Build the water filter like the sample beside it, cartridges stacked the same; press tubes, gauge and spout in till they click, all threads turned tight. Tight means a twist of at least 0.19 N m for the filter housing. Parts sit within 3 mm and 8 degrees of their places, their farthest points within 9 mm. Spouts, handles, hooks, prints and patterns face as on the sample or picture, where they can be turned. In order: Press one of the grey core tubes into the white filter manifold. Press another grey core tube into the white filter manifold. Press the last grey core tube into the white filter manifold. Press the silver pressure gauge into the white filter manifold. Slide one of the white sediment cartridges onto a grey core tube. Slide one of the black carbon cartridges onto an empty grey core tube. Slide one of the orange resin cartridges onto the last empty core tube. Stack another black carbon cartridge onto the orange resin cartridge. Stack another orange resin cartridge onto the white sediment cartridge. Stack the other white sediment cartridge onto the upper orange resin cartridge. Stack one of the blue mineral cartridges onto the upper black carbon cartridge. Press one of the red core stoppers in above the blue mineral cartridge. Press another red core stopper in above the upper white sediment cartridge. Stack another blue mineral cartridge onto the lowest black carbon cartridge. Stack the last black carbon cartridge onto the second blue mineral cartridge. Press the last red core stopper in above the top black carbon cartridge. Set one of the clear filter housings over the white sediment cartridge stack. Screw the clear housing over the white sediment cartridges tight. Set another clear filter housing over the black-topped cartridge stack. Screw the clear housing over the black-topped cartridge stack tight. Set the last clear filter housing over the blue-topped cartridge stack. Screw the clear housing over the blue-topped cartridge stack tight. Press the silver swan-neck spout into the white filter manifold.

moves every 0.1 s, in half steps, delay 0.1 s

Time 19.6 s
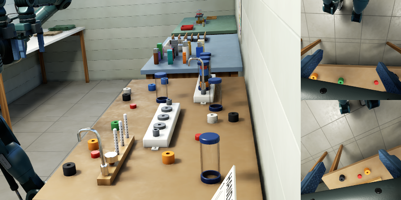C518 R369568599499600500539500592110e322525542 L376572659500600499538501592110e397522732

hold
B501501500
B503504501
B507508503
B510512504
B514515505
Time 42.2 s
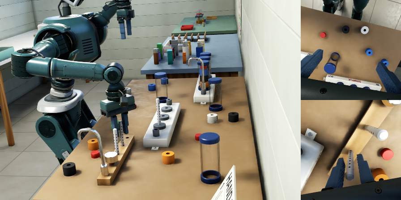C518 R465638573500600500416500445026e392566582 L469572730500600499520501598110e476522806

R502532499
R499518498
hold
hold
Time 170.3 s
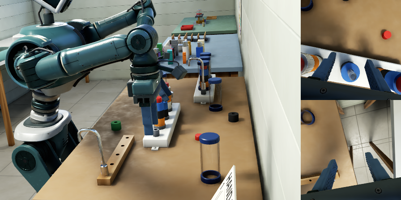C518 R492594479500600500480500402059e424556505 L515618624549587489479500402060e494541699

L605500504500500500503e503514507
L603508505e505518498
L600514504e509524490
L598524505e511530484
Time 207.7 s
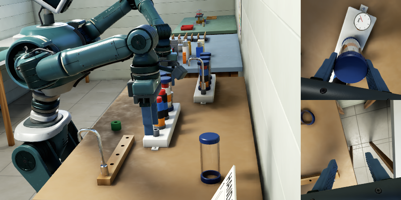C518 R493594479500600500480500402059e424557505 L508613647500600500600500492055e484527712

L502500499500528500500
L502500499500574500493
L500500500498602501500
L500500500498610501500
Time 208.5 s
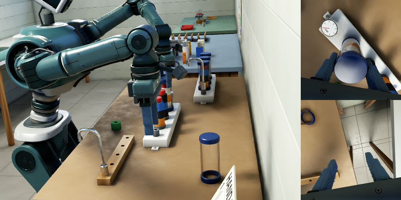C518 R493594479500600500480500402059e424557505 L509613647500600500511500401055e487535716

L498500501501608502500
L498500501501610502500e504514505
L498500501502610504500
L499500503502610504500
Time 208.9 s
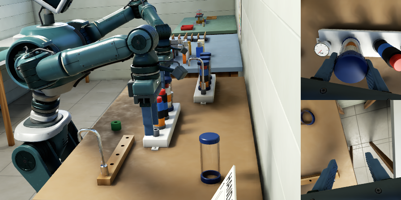C518 R493594479500600500480500402059e424557505 L508613647500600500435500424055e488539717

L501500502501610502500
L501500502500610500500e503512503
L501500502500610500500
L501500502501610502500
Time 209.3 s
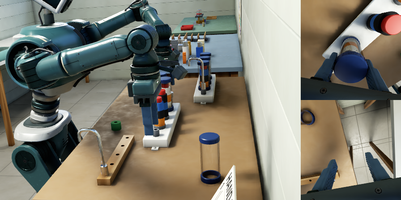C518 R493594479500600500480500402059e424556505 L508613647500600500400500497055e489542718

L501500502501610502504
L501500502501610502500e502510504
L501500502501610502500
L501500502501610502500
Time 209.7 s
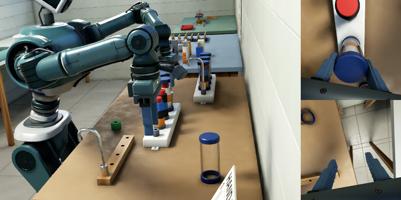C518 R492594479500600500480500402059e424557505 L508613647501600500422501563055e489545719

L501500502502610504500e503510501
L501500502502610504500
L501500502502610504500
L501500502503610503500e503506497
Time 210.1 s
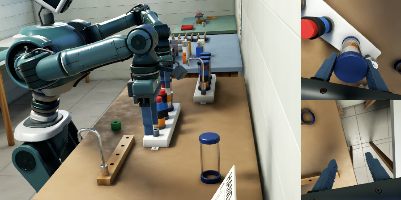C518 R493594479500600500480500402059e424557505 L508613647501600499493501600055e490548720

L503500501503610501500
L503500501503610501500
L503500501503610501500
L503500501503610501500e503504497
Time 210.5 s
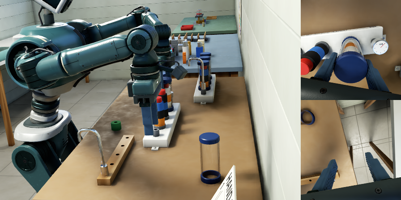C518 R493594479500600500480500402059e424557505 L508613647500600499575501566055e490551721

L502500499502582499500
L502500499502538499500
hold
hold
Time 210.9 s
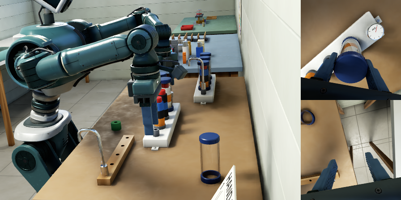C518 R493594479500600500480500402059e424556505 L508613647500600499590500543055e490551720

L502500499502500499513
hold
hold
hold
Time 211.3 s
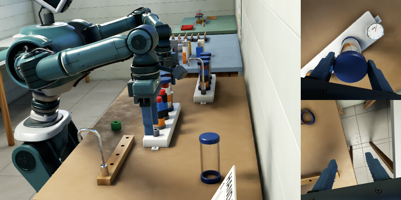C518 R493594479500600500480500402059e424556505 L509613647500600500590500543068e490551720

L500500500500490500500
L500500500500450500500
L500500500499410498500
L500500500499392498500e497488499
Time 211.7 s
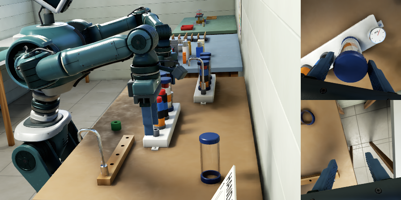C518 R493594479500600500480500402059e424556505 L509613647500600500570500571068e490550720

L498500501500390500500
L500500500502392499500
L500500500502390499500e498488496
L500500500499390498500
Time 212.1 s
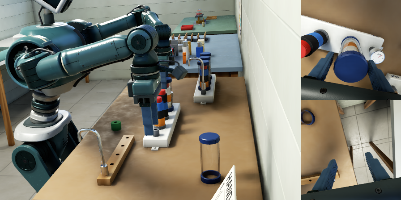C518 R493594479500600500480500402059e424557505 L509613647500600501495499600068e490548719

L500500500499390498500
L501500502500390500500e497488499
L500500500500390500500
L500500500499392498500
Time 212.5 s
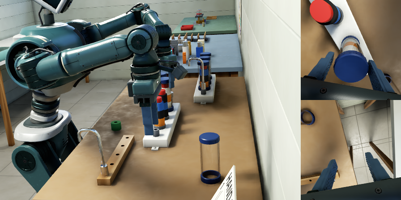C518 R493594479500600500480500402059e424557505 L509613647500600500418500557068e489546719

L500500500501390497500e497484497
L500498500502390499500
L500498500500390500500
L500500500499390498500e497486497
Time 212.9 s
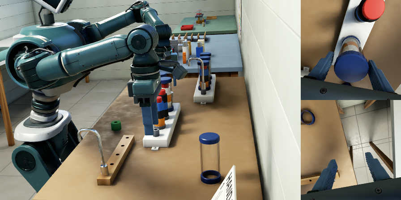C518 R493594479500600500480500402059e424557505 L509613647500600501401500487068e489543718

L500502500499392498500
L500500500500392500500
L500500500500390500500e495482493
L500500500502392499500
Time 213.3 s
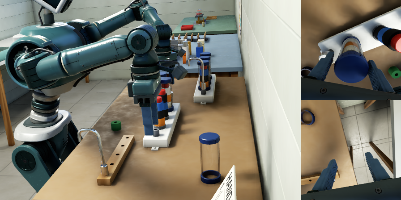C518 R493594479500600500480500402059e424557505 L509613647499600500450500413068e488539717

L500500500501390497500
L500500500499392498500
L500498500500392500500e494478492
L500500500500390500500
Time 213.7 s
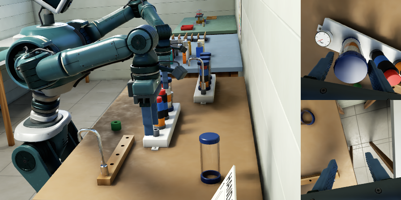C518 R493594479500600500480500402059e424557505 L509613647499600500519500402068e487536716

L499500498502390499500
L500500500502392499500
L500498500499390498500e491474489
L500500500499390498500
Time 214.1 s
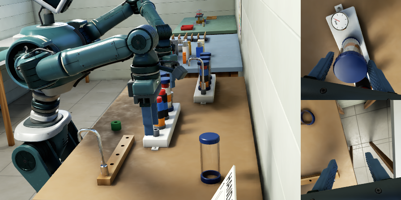C518 R493594479500600500480500402059e424556505 L509613647500600499590499456068e485531714

L500500500500400500500
L500500500500440500500
L500500500500480500500
hold
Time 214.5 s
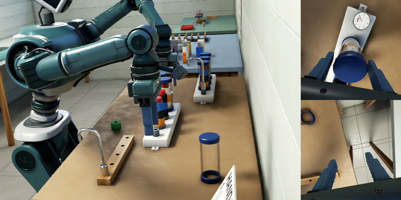C518 R493594479500600500480500402059e424556505 L508613647500600499600500492068e484528712

L500500500500500500482
hold
hold
hold
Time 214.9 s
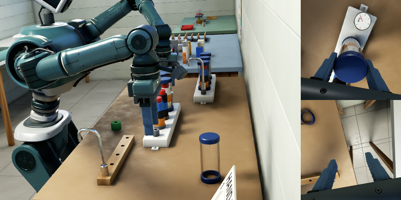C518 R493594479500600500480500402059e424556505 L508613647500600499600500492056e484528712

L500500500500512500500
L500500500500550500492
L500500500500586500500
L500500500500604500500
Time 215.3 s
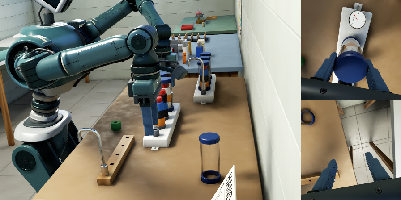C518 R493594479500600500480500402059e424556505 L508613647500600500591500459056e485530714

L500500500501608502500
L500500500501606502500e505516507
L500500500501604502500
L500500500501606502500
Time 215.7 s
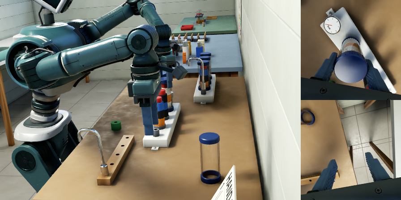C518 R493594479500600500480500402059e424557505 L508613647500600499534499406055e487535716

L500500500501606502500
L501500502501606502500
L501500502501606502500e504512500
L501500502501608502500
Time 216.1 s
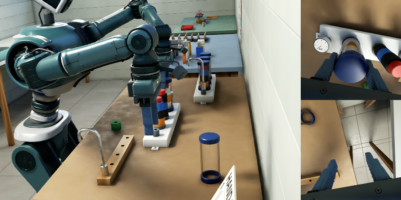C518 R493594479500600500480500402059e424557505 L508613647500600500448500415055e488539717

L501500502501606502500
L501500502501606502500
L501500502501606502500e503512503
L501500502501606502500
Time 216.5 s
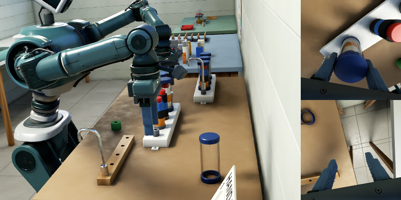C518 R493594479500600500480500402059e424557505 L508613647500600500405500468055e489542718

L501500502501606502500
L501500502501606502500
L501500502501600502500e502506499
L501500502501576502500
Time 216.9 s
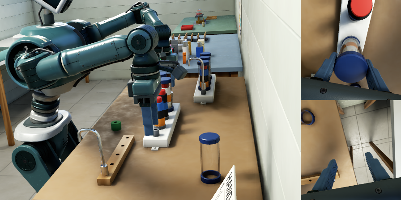C518 R493594479500600500480500402059e424557505 L508613647501600500410501544055e489545719

L501500502501550502500
L501500502501526502500
hold
hold
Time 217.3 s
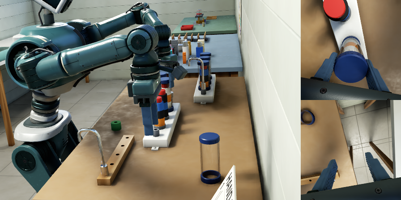C518 R493594479500600500480500402059e424557505 L508613647501600500422501563055e489545719

L500500500500500500500
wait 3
L500500500500500500518
hold
L501500502501502502500
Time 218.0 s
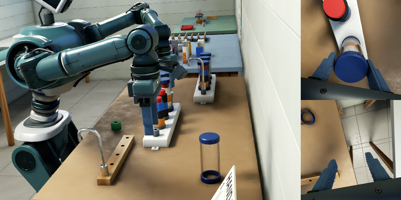C518 R493594479500600500480500402059e424557505 L509613647501600500422501563073e489545719

hold
hold
hold
L507496521501492502500
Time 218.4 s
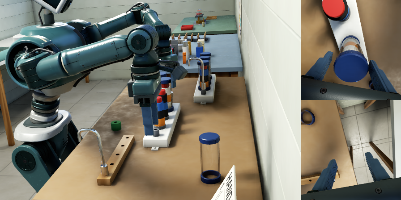C518 R493594479500600500480500402059e424557505 L509613647500600500423500563073e489545719

L516492547501484502503
L526490569500476500500
L528488584499470498503
L524488590500468500500
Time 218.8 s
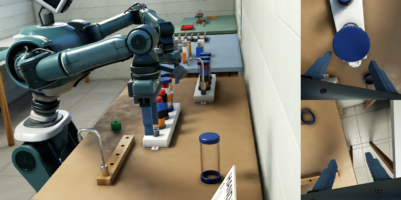C518 R493594479500600500480500402059e424557505 L514611663500600500412500547079e484547730

L518490590500466500500
L508492593500466500500e452506560
L496492591500468500504e446506561
L482494589500468500500
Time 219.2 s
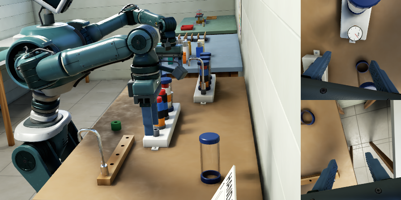C518 R493594479500600500480500402059e424557505 L515609683500600499403500523083e474549744

L471498589503468501500
L465500585503468501500
L463500580500470500503
L469500564500478500500
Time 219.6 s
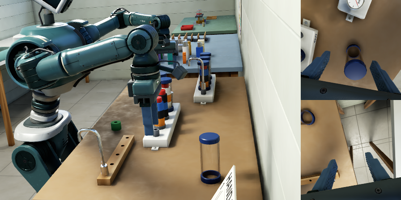C518 R493594479500600500480500402059e424557505 L509609700500600500400500502086e459555756

L478500545500484500500
L490500522
hold
L499500498501500502500
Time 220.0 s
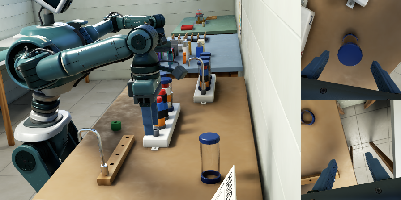C518 R493594479500600500480500402059e424557505 L506609706500600500400500495086e453558760

hold
L500504500500500500492
L503520501
L503540501500500500489
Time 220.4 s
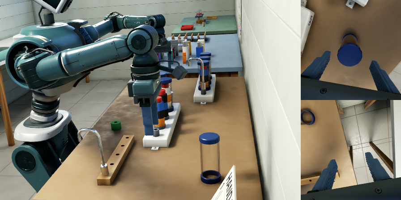C518 R493594479500600500480500402059e424557505 L506612706500600500400500495074e453558760

L503548501
L503546501
L500538500
L500530500
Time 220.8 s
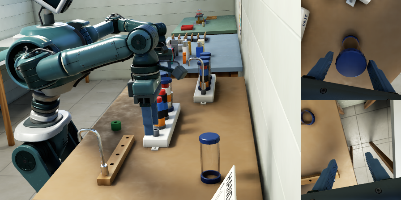C518 R493594479500600500480500402059e424557505 L507620706500600500400500495071e454560760

L500516500
hold
hold
L500498500500500500479
hold
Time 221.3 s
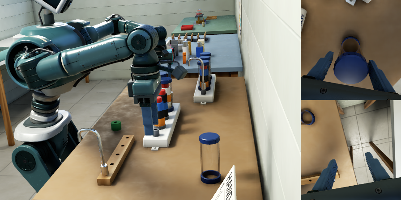C518 R493594479500600500480500402059e424557505 L507622706500600500400500495070e454561760

L500500500
hold
hold
hold
L500472496500500500492
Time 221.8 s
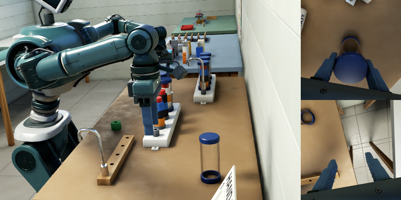C518 R493594479500600500480500402059e424557505 L507622706500600500400500495056e454561760

L502442490500498500500e505480496
L505418476500496500500
L504408463500494500500
L505404456500494500500
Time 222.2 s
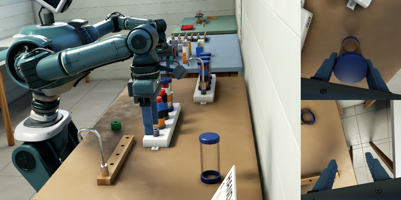C518 R493594479500600500480500402059e424556505 L507606701500600500400500492056e457555758

L505406456500494500500
L505406456500494500500e530452469
L505404456500492500500e527446466
L504408450500492500500e530444458
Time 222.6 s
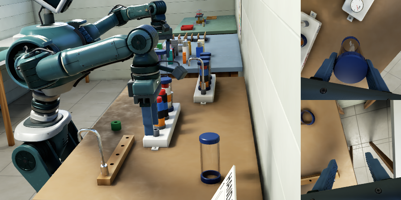C518 R493594479500600500480500402059e424557505 L508588693500600500401500488056e463545751

L507414440500494500500e533442451
L508430429502494499500
L509446417502492499500
L511466406500492500500
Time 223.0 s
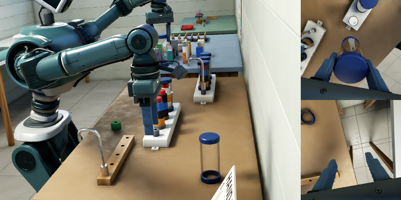C518 R493594479500600500480500402059e424557505 L509570676500600501402500482056e471533739

L510482397499492498500
L511494395499494498500e535466421
L511500397499494498500e531470416
L510504397498492501500e530480415
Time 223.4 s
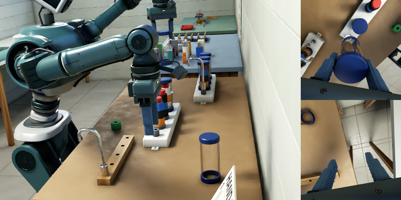C518 R493594479500600500480500402059e424557505 L511568656500600500403500478056e479526721

L510510399500492500500e528488414
L510528408499492498500e526498421
L508546420499492498500e524508435
L505552452e517514464
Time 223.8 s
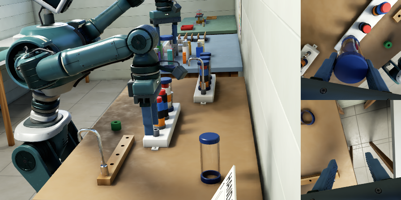C518 R493594479500600500480500402059e424556505 L513574633500600500404500471056e485525703

L503548481500496500500
L500530496
hold
hold
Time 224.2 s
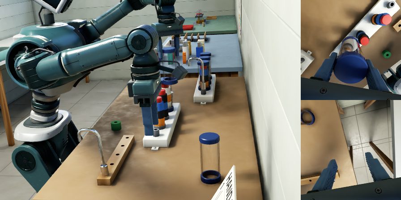C518 R493594479500600500480500402059e424557505 L513580631500600500405500469056e487527701

hold
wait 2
L483498486
L466500471
L456506465
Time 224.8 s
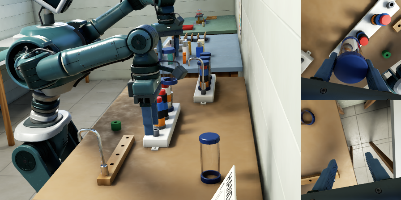C518 R493594479500600500480500402059e424557505 L511580629500600500405500469056e487526699

L460516468
L476544480
L493572494
L501586502
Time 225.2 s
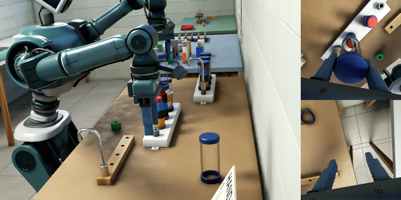C518 R492594479500600500480500402059e424557505 L504587623500600500405500469056e488529697

L501586502e515528500
L500576500
L500564500499500498500
L500546500
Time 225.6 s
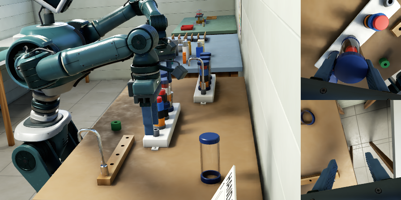C518 R493594479500600500480500402059e424556505 L504605623500600500405500469056e492535696

L498530501
L500522500
L500520500
hold
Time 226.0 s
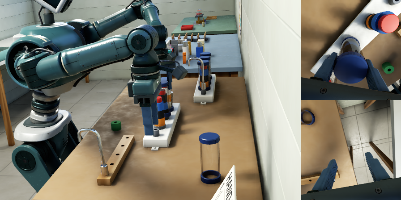C518 R493594479500600500480500402059e424556505 L504612623500600500405499469056e493538696

hold
L502502499
hold
L502502499500508500500
L502502499500544500500
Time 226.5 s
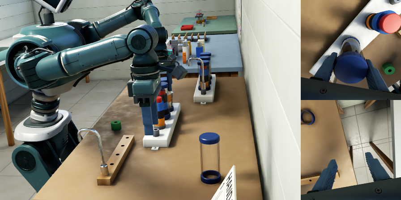C518 R492594479500600500480500402059e424556505 L504612623500600500405500470056e493538696

L502502499500582500500
L502502499500600500500
L502502499500602500500e503514503
L502502499501604502500
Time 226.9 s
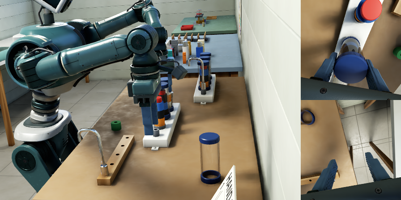C518 R492594479500600500480500402059e424557505 L503612623500600500404500528056e494541697

L502504499501606502500
L502504499501606502500
L502504499501604502500e504514500
L504504498501604502500
